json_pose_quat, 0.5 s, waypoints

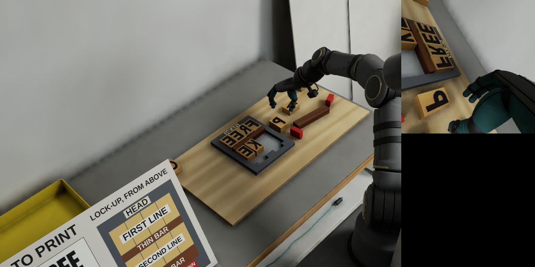R 557 -222 70, 5 3 -100, 90 42 6, 42, tips 12 12 105, 18 66 105, 3 67 105. Base. Camera -239 719 1082, 59 -45 -67, -67 -74 -9
{"arm": {"position": [0.557, -0.222, 0.070], "rotation": [0.012, 0.536, 0.843, 0.028], "gripper": 0.042, "thumb": [0.012, 0.012, 0.105], "index": [0.018, 0.066, 0.105], "middle": [0.003, 0.067, 0.105]}, "base": [0.000, 0.000, 0.000]}

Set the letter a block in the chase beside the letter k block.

{"arm": {"position": [0.570, -0.278, 0.063], "rotation": [0.001, 0.692, 0.722, 0.001], "index": [0.018, 0.067, 0.105]}}
